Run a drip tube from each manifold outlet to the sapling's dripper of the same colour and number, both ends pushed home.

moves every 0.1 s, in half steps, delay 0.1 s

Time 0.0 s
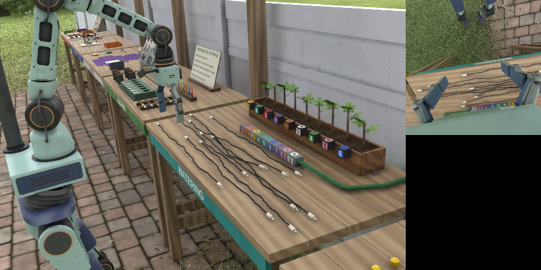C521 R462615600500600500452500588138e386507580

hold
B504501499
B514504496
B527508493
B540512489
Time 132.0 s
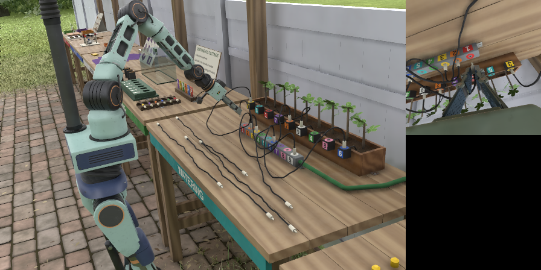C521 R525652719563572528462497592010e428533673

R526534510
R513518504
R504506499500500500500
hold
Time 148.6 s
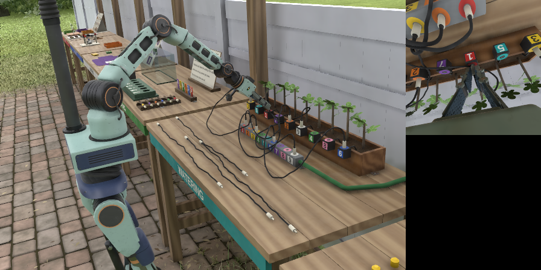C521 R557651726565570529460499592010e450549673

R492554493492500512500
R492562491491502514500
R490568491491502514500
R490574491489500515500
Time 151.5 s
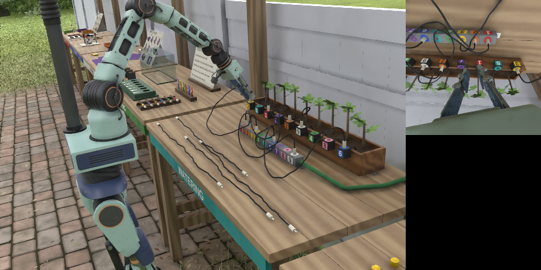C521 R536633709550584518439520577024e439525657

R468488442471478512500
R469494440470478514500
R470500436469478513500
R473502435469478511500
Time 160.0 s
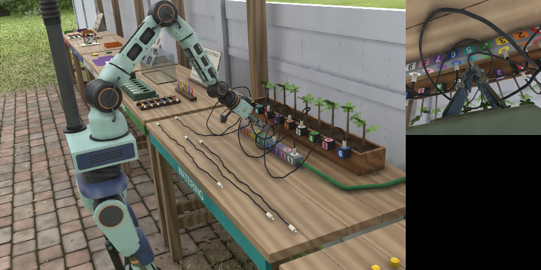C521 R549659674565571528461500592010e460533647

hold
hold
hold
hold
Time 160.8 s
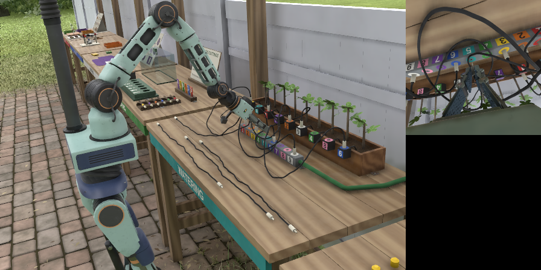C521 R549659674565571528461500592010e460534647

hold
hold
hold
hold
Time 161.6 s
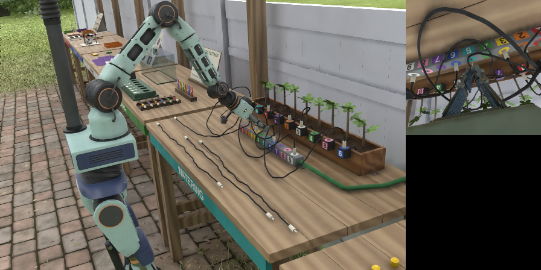C521 R549659674565571528461500592010e460534647

hold
hold
hold
hold
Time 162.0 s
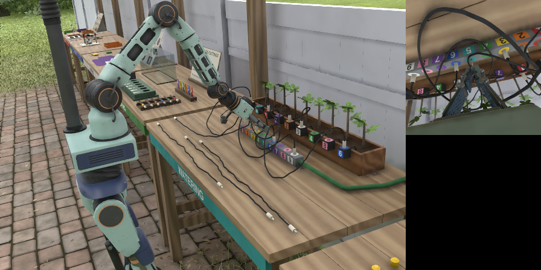C521 R549659674565571528461500592010e460534647

hold
hold
R500510500503500499500
R503518499504500499500
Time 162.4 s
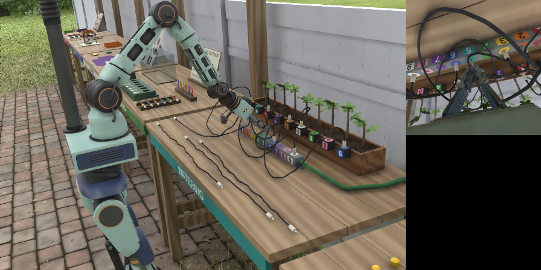C521 R549659674565571528460500592010e460534647

R503520499
R500518500
R496516499499500502500
R496516499
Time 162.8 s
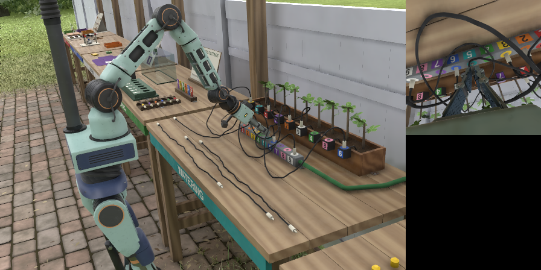C521 R550664674565570529461499592010e463537647

R497520497497500503500
R495528496496500505500
R493532496496500507500
R491534495495500509500
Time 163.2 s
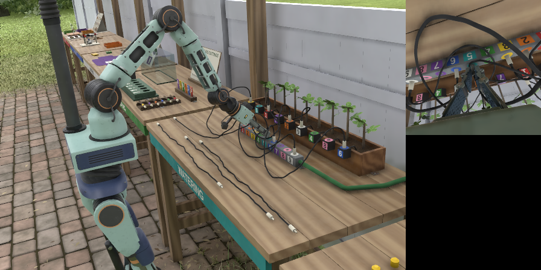C521 R550665674565570529460499592010e464538648

R491542495494500513500
R489548494493500515500
R488554492493500515500
R488560492491500516500
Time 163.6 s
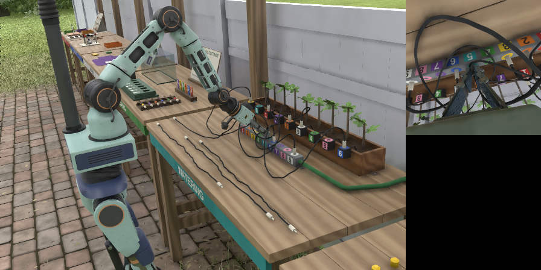C521 R550666674564571529460499592010e464539648

R488554492
R489550494494502513500
R495528496498502506500
R500506500503500499500
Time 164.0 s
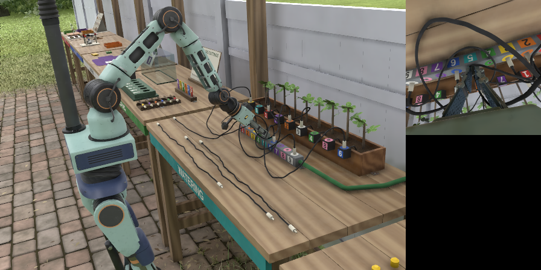C521 R550666674564572528460500592010e464539648

R502500501503500499500
R502500501
hold
hold
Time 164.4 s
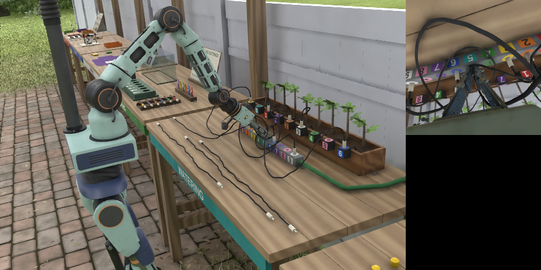C521 R550666674564571528460499592010e464539648

hold
hold
hold
hold
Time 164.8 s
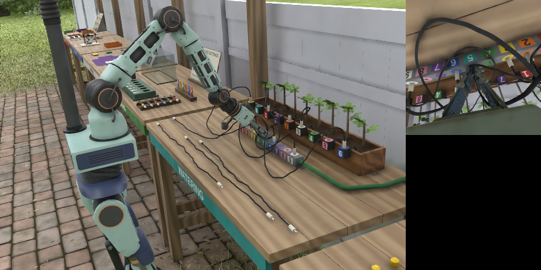C521 R550666674564571528460499592010e464539648

hold
hold
hold
hold
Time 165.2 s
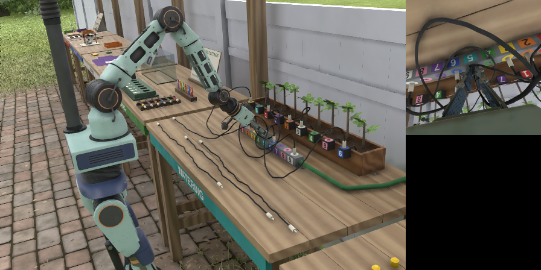C521 R550666674564571528460499592010e464539648

hold
hold
hold
R502500501503500497514
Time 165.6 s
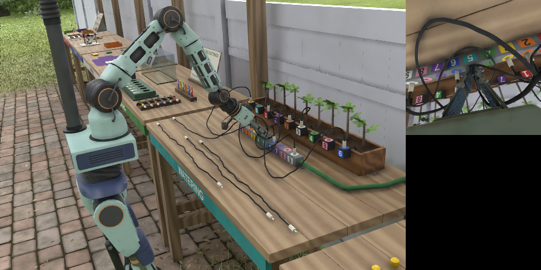C521 R550666674564571528460499592010e464539648

hold
hold
R500504500500500500500
R493494496
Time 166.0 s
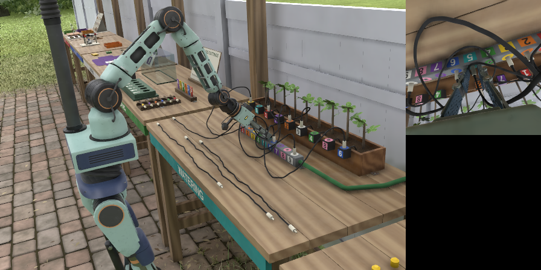C521 R550666674565570529460499592024e464539648

R480480491
R462464488501502503500
R447450487503504505500
R440446491505508512500
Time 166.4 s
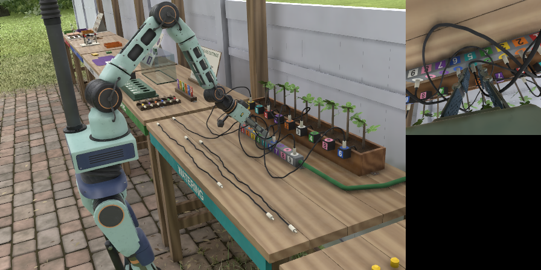C521 R544661672564571529461498592024e461534647

R441452500508516521500
R444460509510520526500
R441464519510522528500
R439466527511522531500
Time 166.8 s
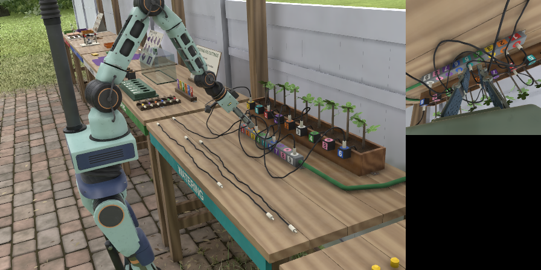C521 R531650673556578526474487596024e450522639

R438470537511522531500
R438476541511522531500
R435480553511522531500
R433482558512522529500
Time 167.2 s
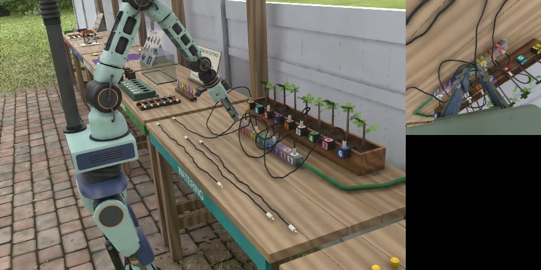C521 R518644681542587525495475597024e441516634

R431486564512520529500
R432490568511520531500
R432496575513522531500
R431498579512522529500
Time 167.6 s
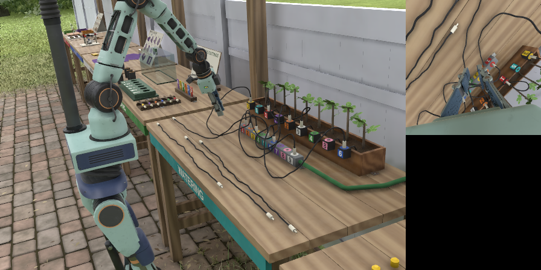C521 R503641695526593527517468593024e437514636

R431500583512522529500
R430504587512520529500e514514521
R431508589514520530500
R435512591514522530500
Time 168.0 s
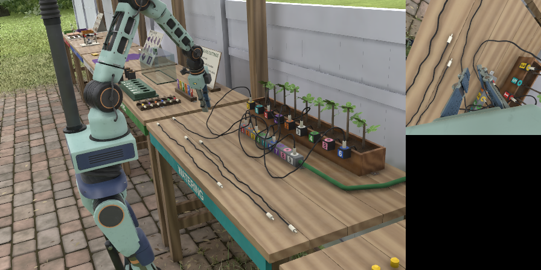C521 R487642714510594532539467586024e438516641

R437514591512522529500
R437516591512520527500
R436520593512520527500
R442522590512522529500
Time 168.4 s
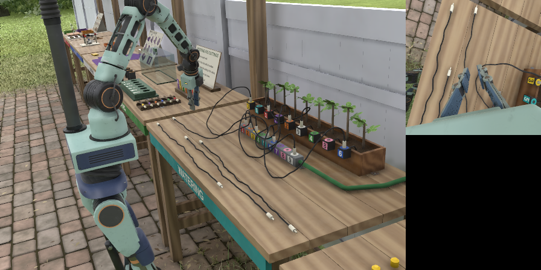C521 R475645731497592538557470577024e441521649

R444526589514522530500
R447530588514522528500
R448534584514522530500
R451538581514522530500
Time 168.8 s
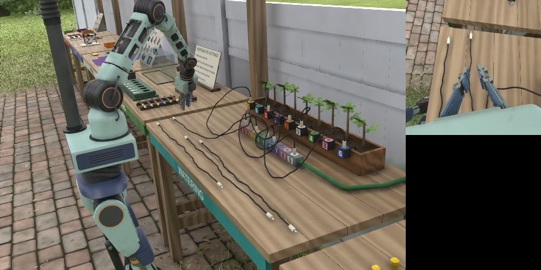C521 R461651753484586549576479562024e447530657

R459542575514522530500
R466546567514522528500
R471550558514524528500
R479548546511520525500
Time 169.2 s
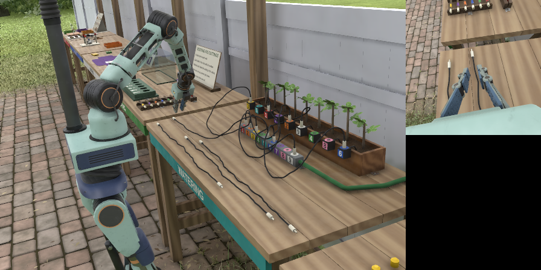C521 R451661768475576560588493547024e456544664

R488542532508512515500
R494530519
R498514508
hold
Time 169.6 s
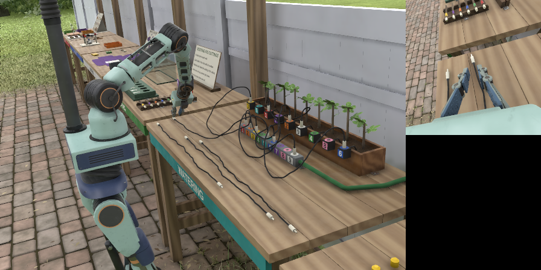C521 R448669775472571565592500540024e465557666

hold
hold
hold
R493506515500500500497
R488512532500498500500
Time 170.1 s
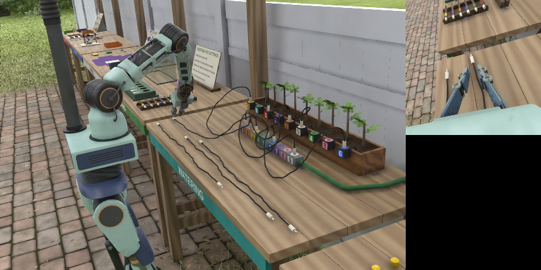C521 R449669775472571565592500540024e465558666

R482520544500496500500
R480524548500494500500
R482526543
R488524532
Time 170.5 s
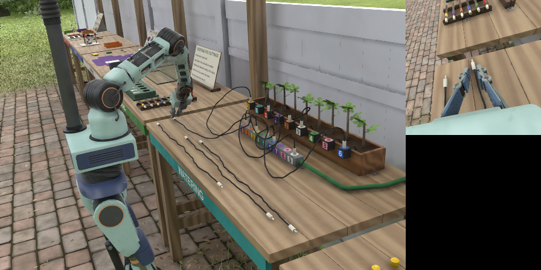C521 R445672783470571564591500542021e460563674

R494522517
R498520506
hold
R500506500
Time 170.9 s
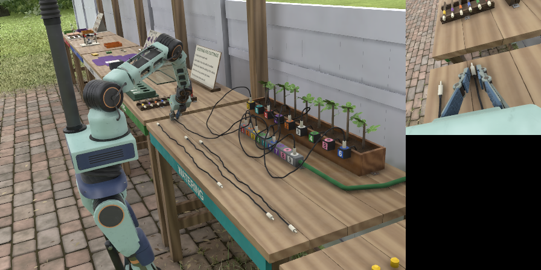C521 R443677788470571564590500543021e458569678

hold
R500506500500500500490
R500506500500500500490
R500506500498500499480
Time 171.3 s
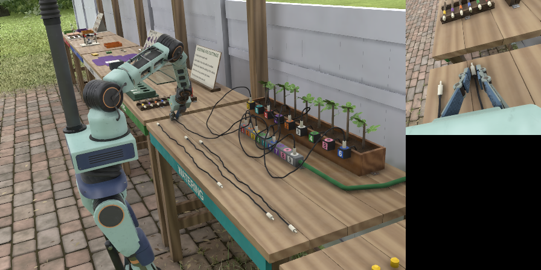C521 R443677788470570564590500543015e458569678

R500504500
hold
hold
hold
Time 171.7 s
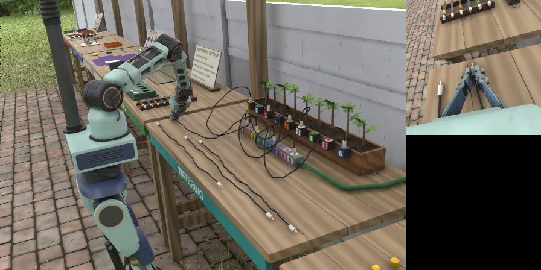C521 R443677788470571564590500543011e458569678

hold
R505492497497496495500
R510478495495492488500
R513462492493486481500
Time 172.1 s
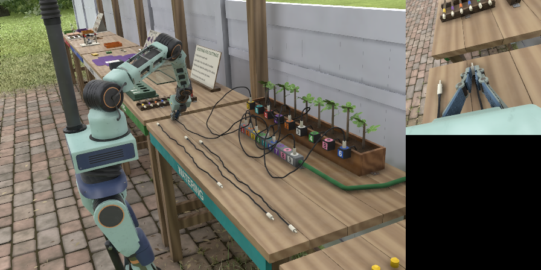C521 R444676787470572562589498545010e457568679

R515454486489482475500
R521448481488480471500
R522446478488480471500
R526446473488480471500
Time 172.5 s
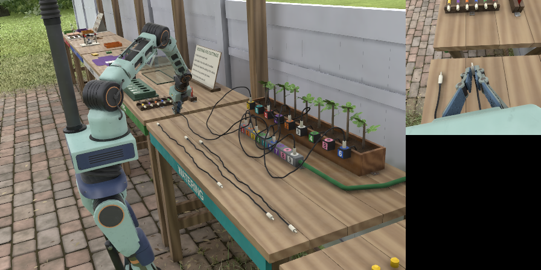C521 R448666784477581554581485557010e446556680

R531448470488478471500
R536446467488478471500
R539446464488480471500
R541448463488480471500
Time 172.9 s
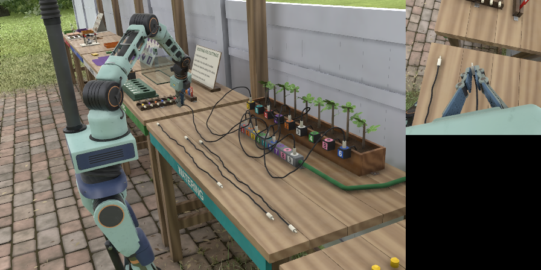C521 R454656779486588545568475569010e437545679

R546450462488480471500
R553452460488480471500
R555454459488480473500
R562456459488478471500
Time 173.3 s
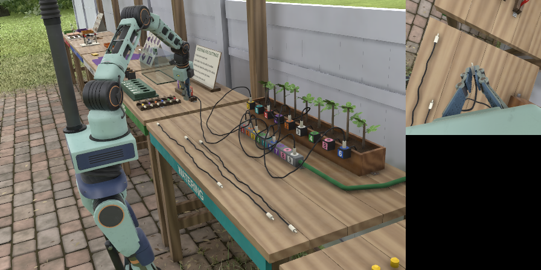C521 R465643769502593536548468581010e430537675

R565460460488480471500
R569464461488480471500
R574468461488480471500
R577472462488480471500
